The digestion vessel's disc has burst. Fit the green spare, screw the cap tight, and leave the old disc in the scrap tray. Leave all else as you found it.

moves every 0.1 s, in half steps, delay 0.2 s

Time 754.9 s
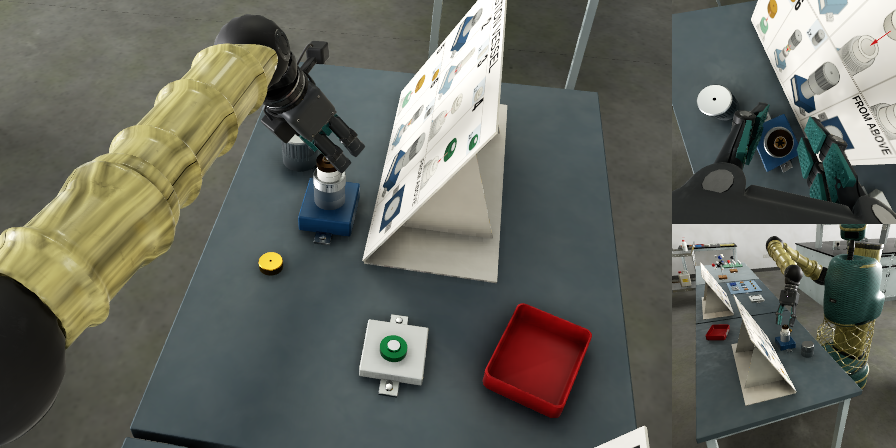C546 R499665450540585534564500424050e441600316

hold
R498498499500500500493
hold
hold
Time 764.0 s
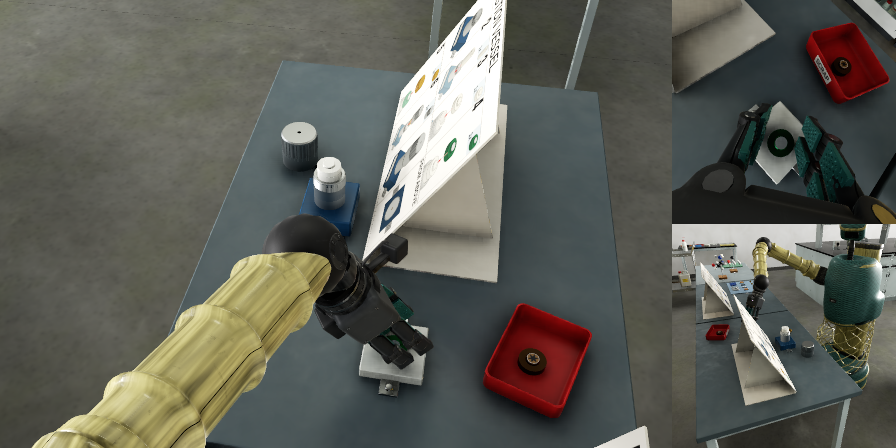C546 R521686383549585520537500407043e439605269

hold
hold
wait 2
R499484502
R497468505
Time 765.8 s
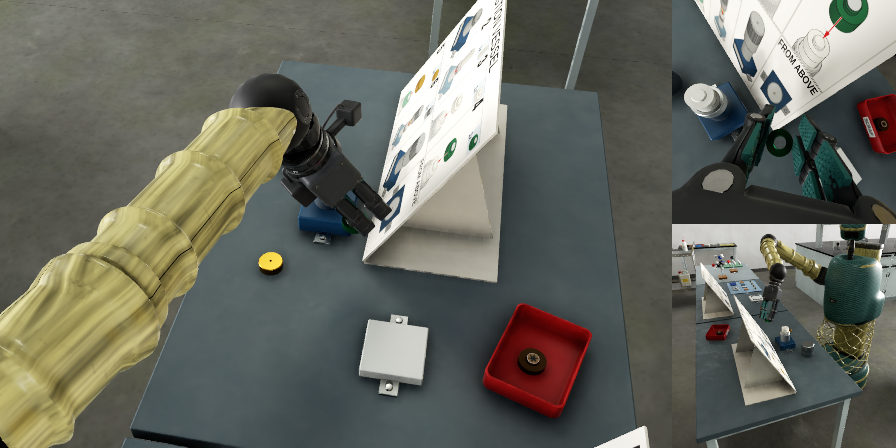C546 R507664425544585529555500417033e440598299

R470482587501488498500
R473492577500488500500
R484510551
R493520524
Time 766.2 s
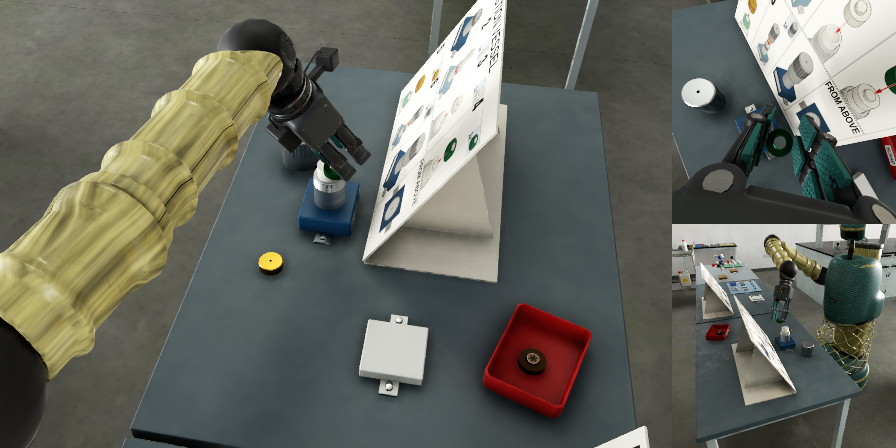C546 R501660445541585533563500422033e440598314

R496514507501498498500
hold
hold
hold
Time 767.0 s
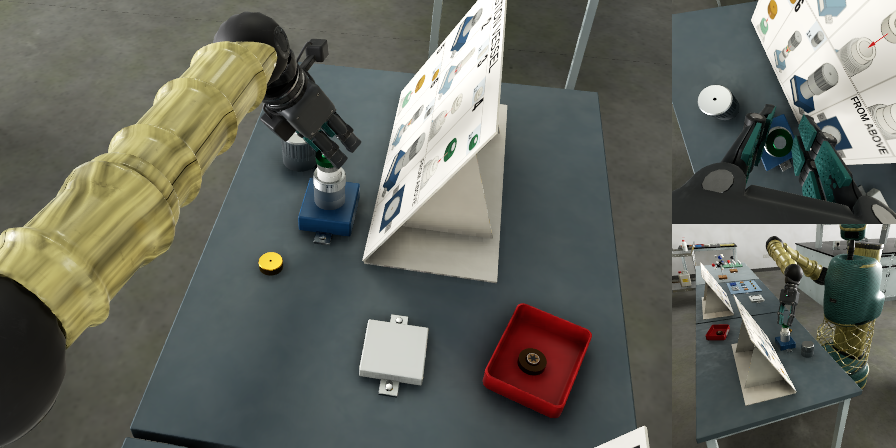C546 R499664450540585534565500424033e441600316

R500508500
R500506500
hold
hold
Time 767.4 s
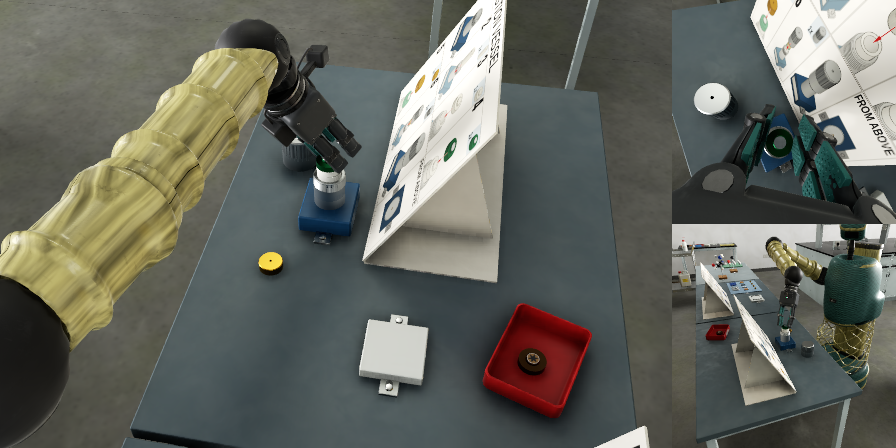C546 R499665450540585534565500424033e441600316

R500500500
hold
hold
hold
R500500500500500500518
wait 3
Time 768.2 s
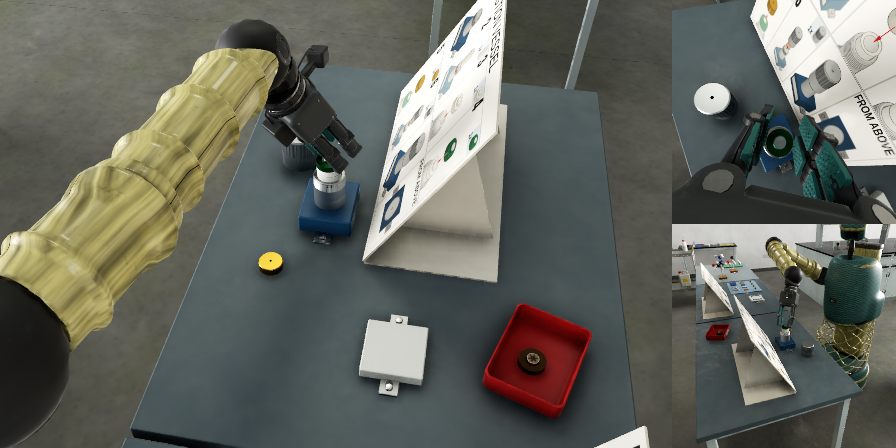C546 R499665450540585534565500424051e441600316

R499494502
R498478499
R493470492
R483476478500502500500
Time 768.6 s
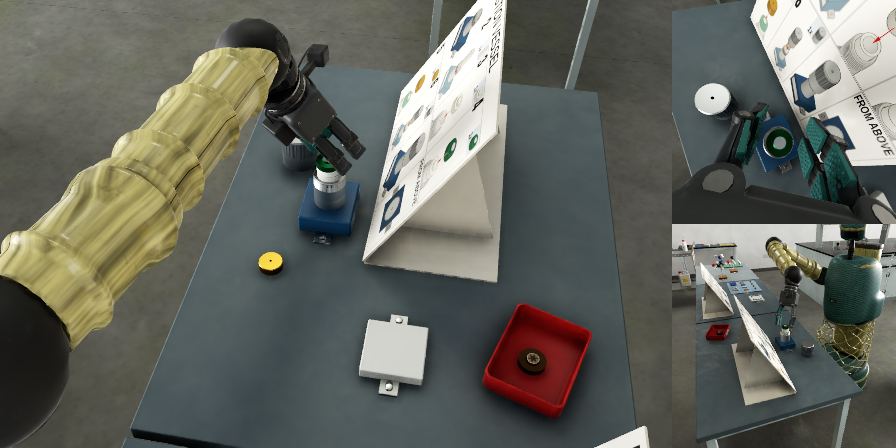C546 R499664450540585534565500424051e441600316

R471498462500502500503
R459522444500502500500
R450540431
R446546427499502502500
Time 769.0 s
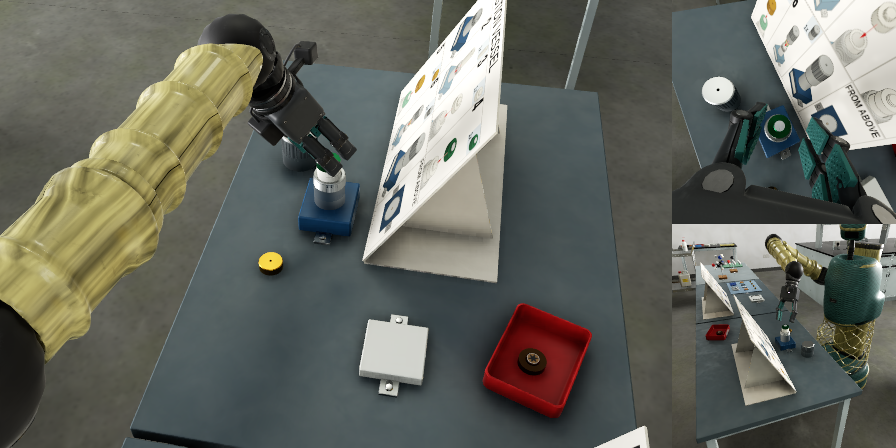C546 R493663442541585533564500423054e439596308

R446550429499504502500
R451556434
R460558446
R477550468
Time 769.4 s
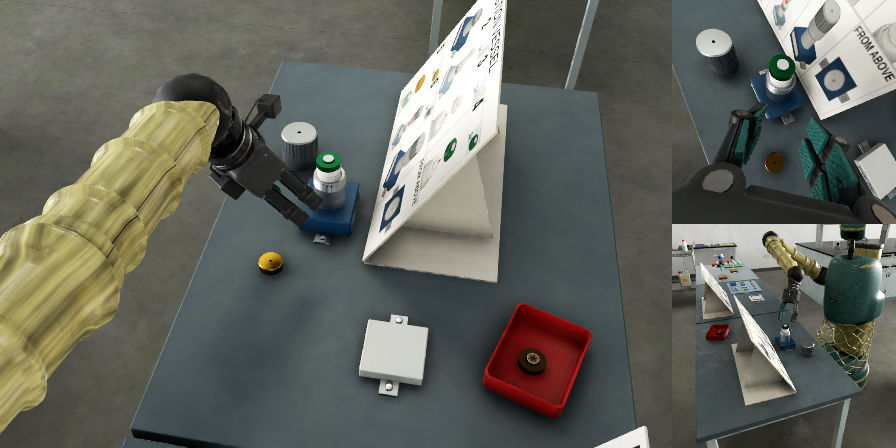C546 R482674427542585533562500422054e437593294

R490538489
R497520498
R500506500
hold
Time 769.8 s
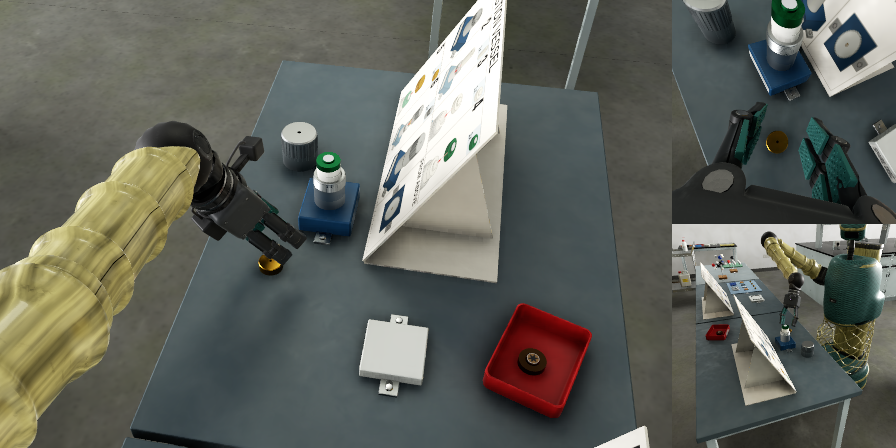C546 R479682422541585533562500422054e437595291

hold
R500512500500502500497
R500522500
R500528500500500500496
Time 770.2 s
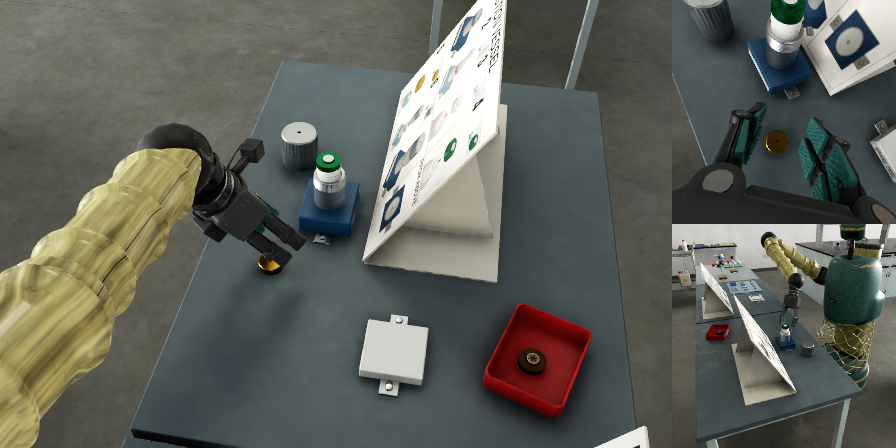C546 R479683422541585532562500421054e438595291

R500526500
R500522500
R500518500
R497510501
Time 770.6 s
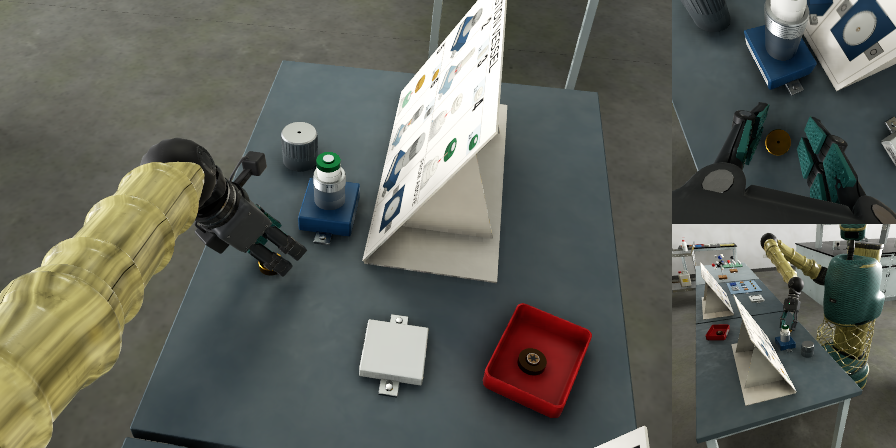C546 R479688422541585532562500421050e439597292

R497504501
hold
R500500500500500500493
hold
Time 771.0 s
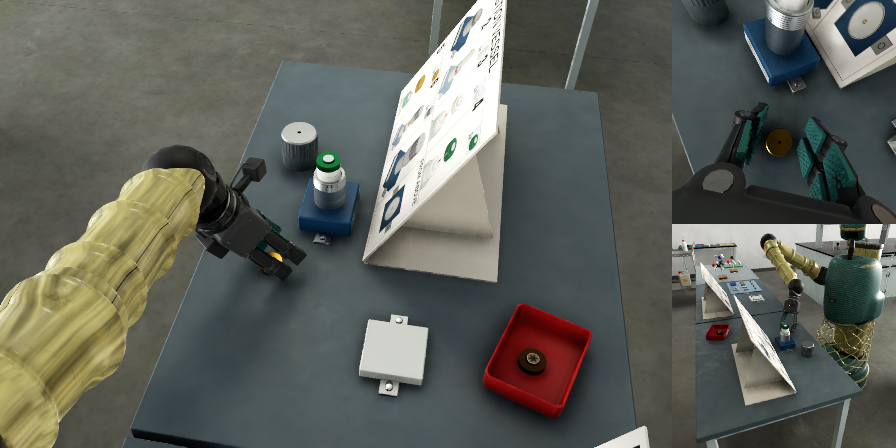C546 R479690422541585532562500421050e439598293

hold
hold
R500500500500500500480
hold
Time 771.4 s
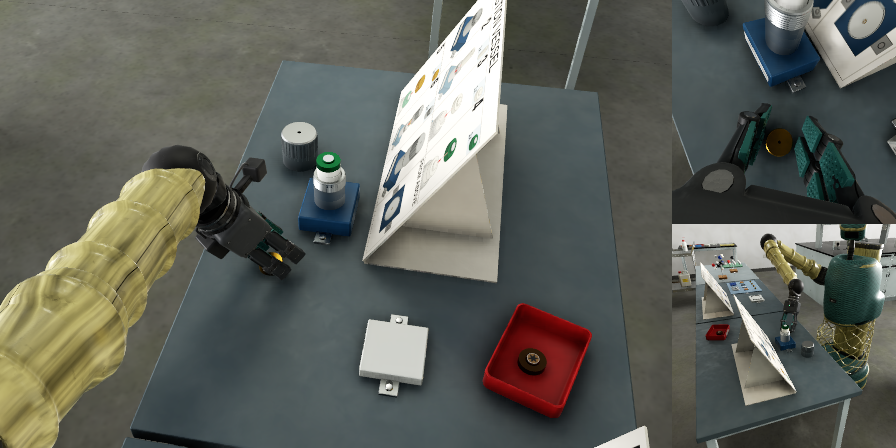C546 R479690422541585532562500421043e439598293

hold
hold
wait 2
R499484502
R501468503
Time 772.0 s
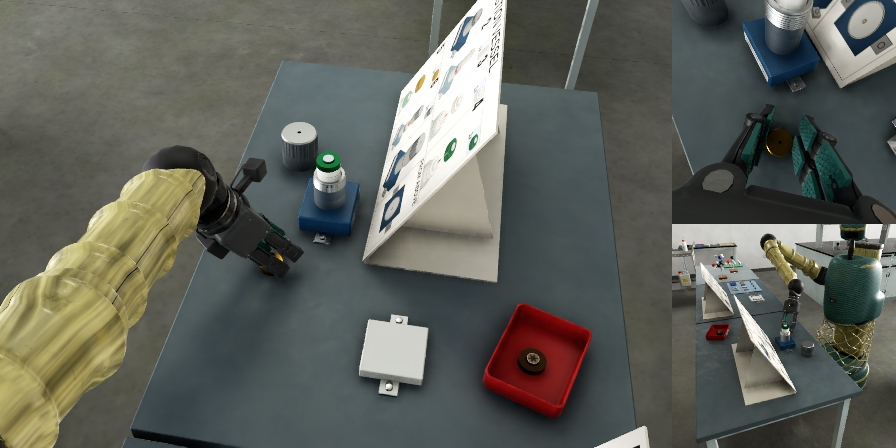C546 R479690422541585532562500421033e439598292

R502448508
R504434516500498500500
R512424530
R520422544500498500500
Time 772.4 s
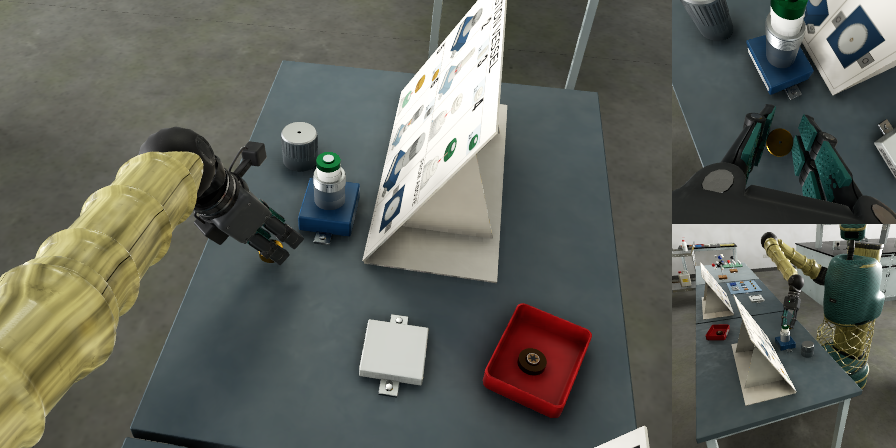C546 R479680424541585533562500422033e437594292

R534430557500498500500
R545438561
R550448564501498498500
R555456565
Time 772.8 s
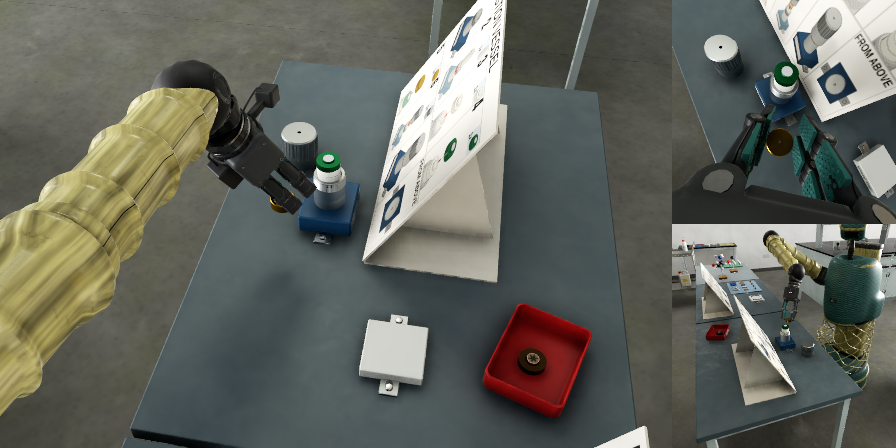C546 R486665435540586533563500422033e437593301

R551470560501498498500
R544482551
R527502532
R513516514
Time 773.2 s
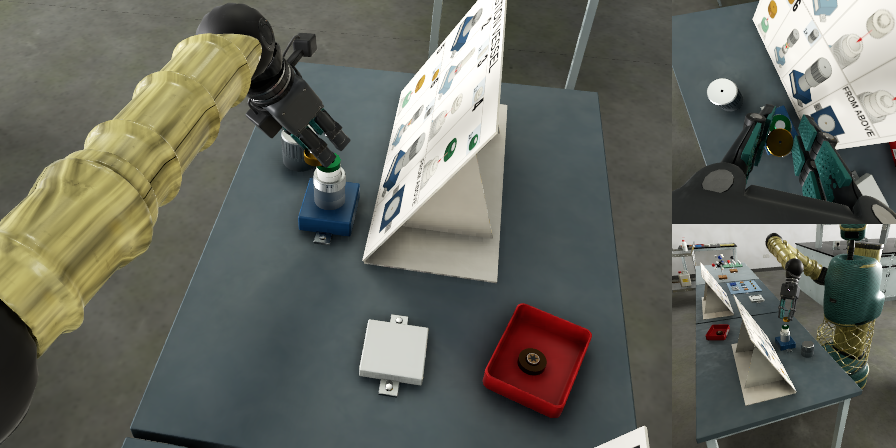C546 R497658448540586533564500423033e439596314

R505514503
hold
hold
hold
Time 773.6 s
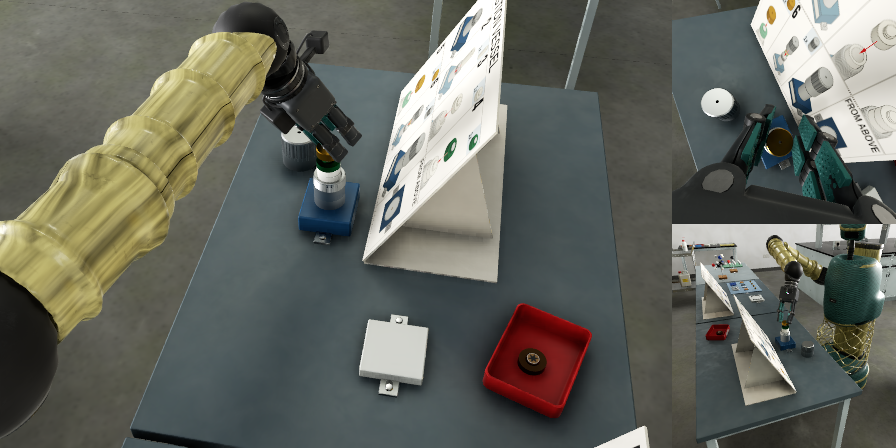C546 R499660450540585534564500423033e440598316

R498506499
R498510499
R500512500
R500510500
R499508502
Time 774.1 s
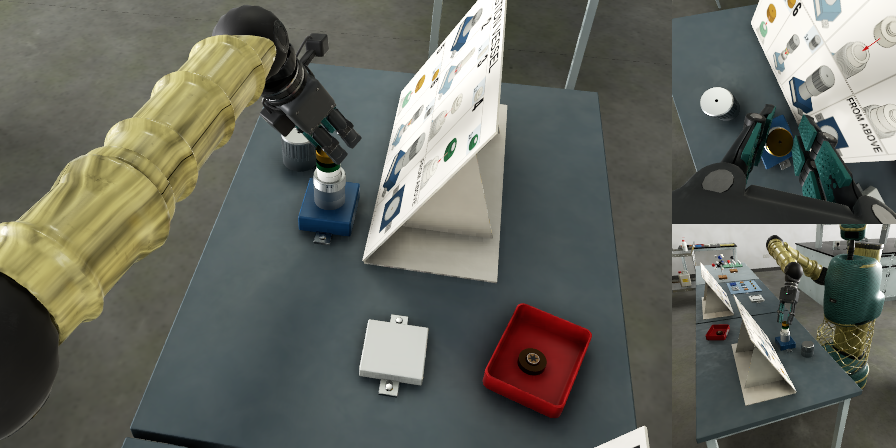C546 R499661449540585534564500423033e440598316

R497506501
hold
hold
hold
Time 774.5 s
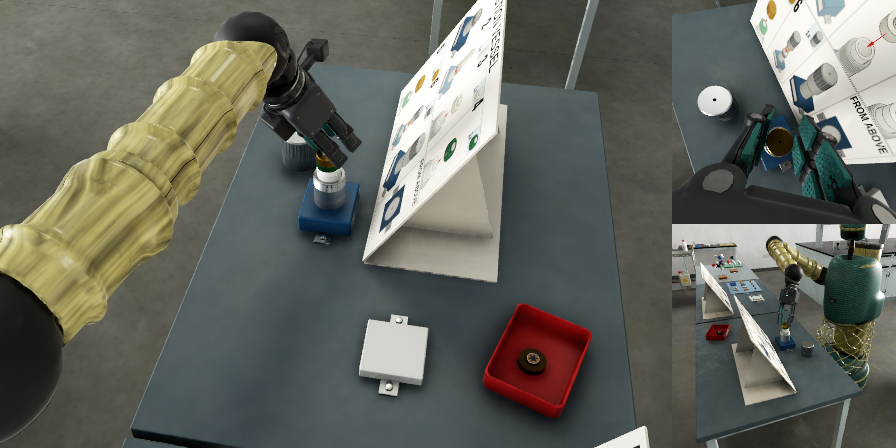C546 R499663449540585534564500423033e440599316

R500502500500498500518
hold
hold
hold
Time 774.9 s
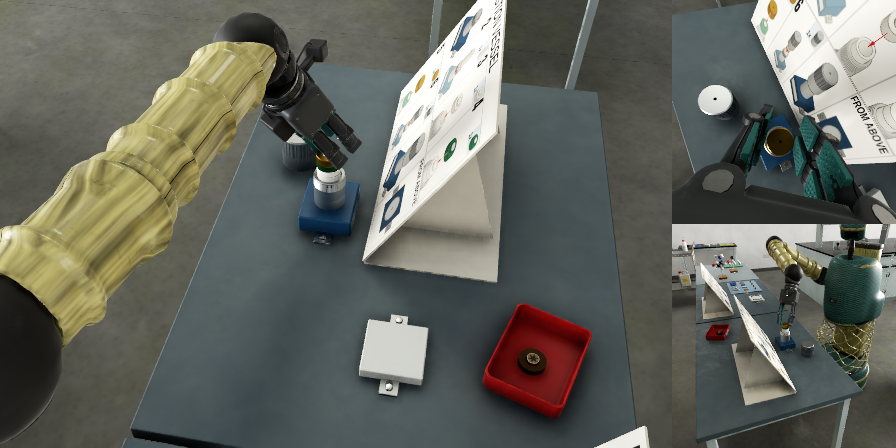C546 R499663449540585534565500424052e440599316

R500490500
R500474500
R495466509495492501509
R489472523488476505500
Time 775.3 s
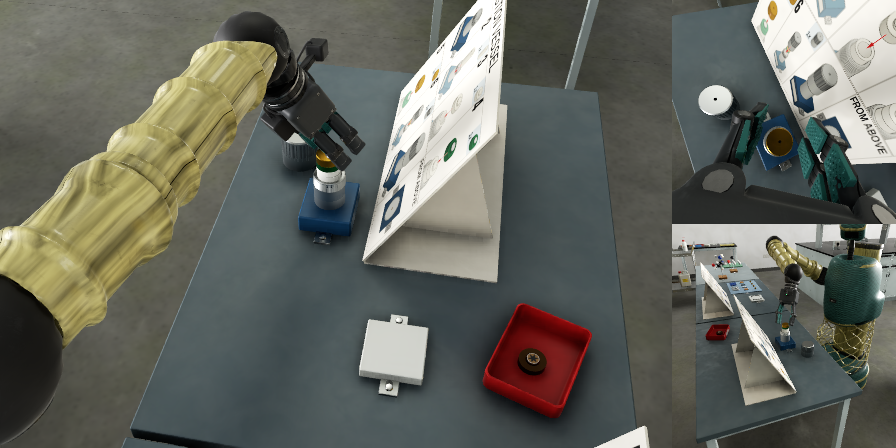C546 R499661449540585534565500424052e440598316

R483488537481462505520
R482506543476452505500
R477514547475446506516
R476520549475444506500
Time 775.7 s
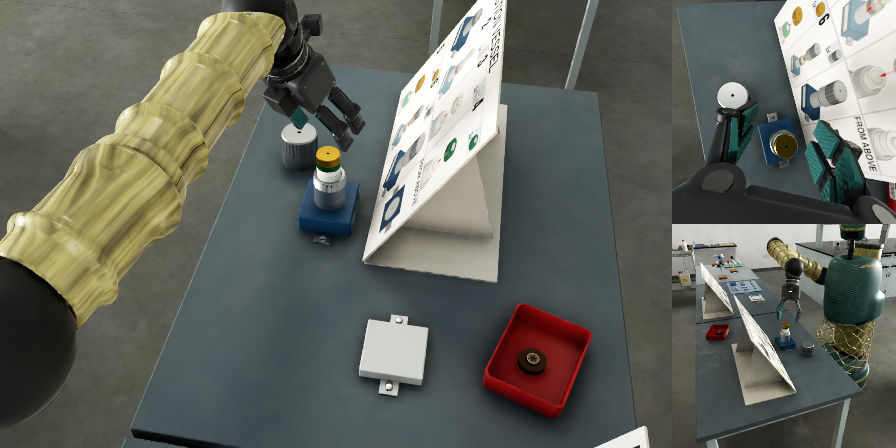C546 R496658456529590532582494443075e441603324

R479522548474446505504
R477522547474446505500
R476520549474446508500
R477522547473444507500
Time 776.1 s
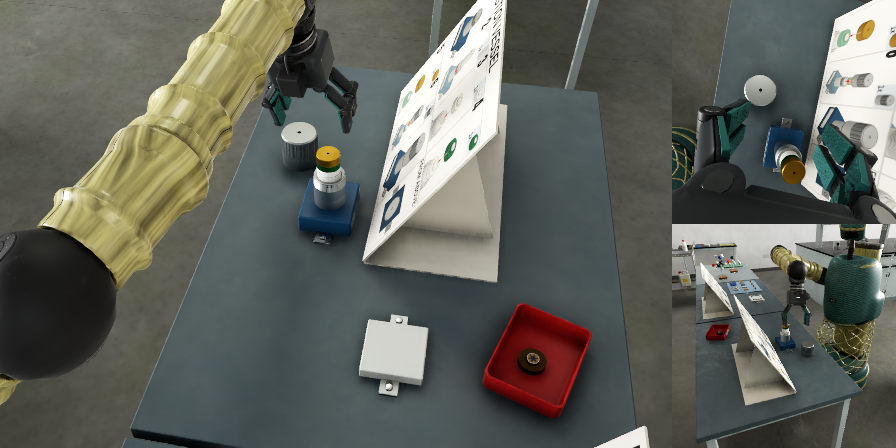C546 R491662466512597522598491483089e442612341

R477526547474446505500
R477536547475448504500
R483540537482458503500
R491540520489476503500
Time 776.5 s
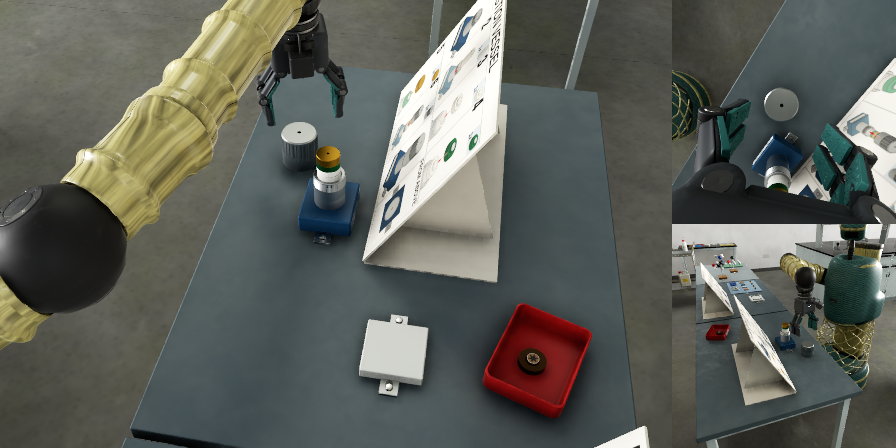C546 R486668476501600505597497525089e436621364

R498528503496492500500
R500514500
hold
hold
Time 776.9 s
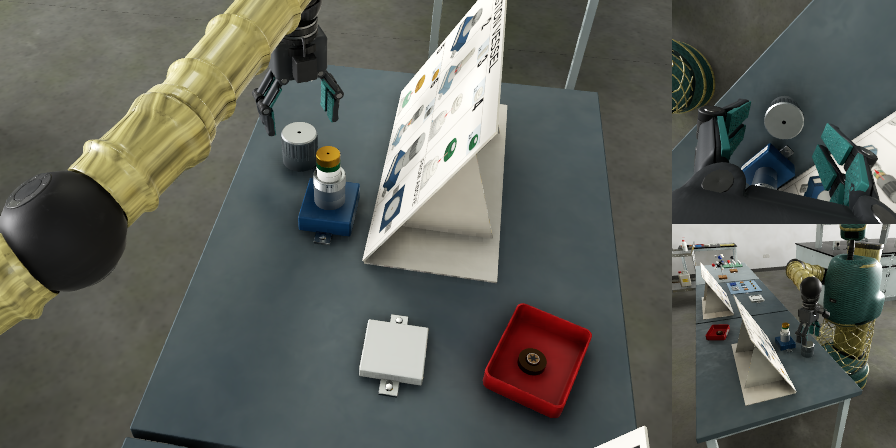C546 R485674479500600500594500535089e434626370

hold
hold
R500516500500500500496
R500534500500500500488
R500544500
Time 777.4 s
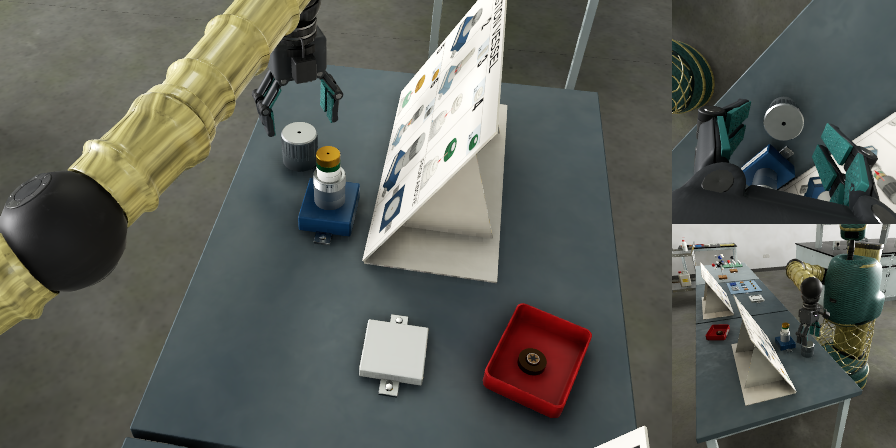C546 R485674479500600500594500535089e434626370

R500542500500500500495
R498540499
R500534500
R500518500
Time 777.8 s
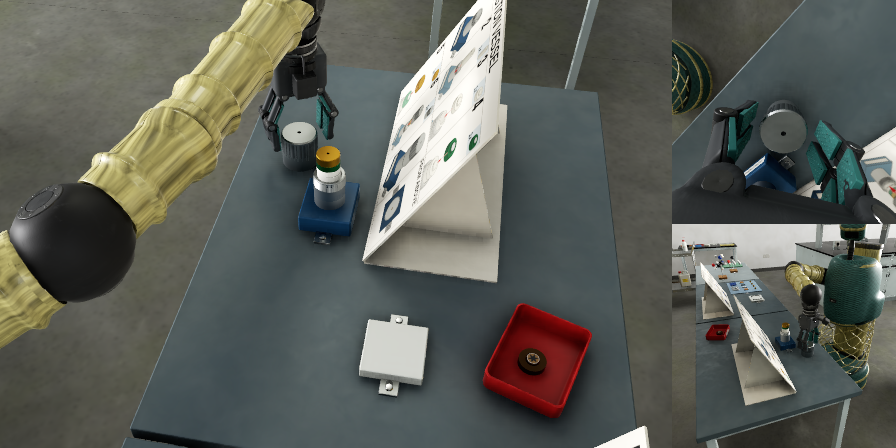C546 R485684479500600500594500535072e436630369

hold
hold
R500500500500500500494
hold
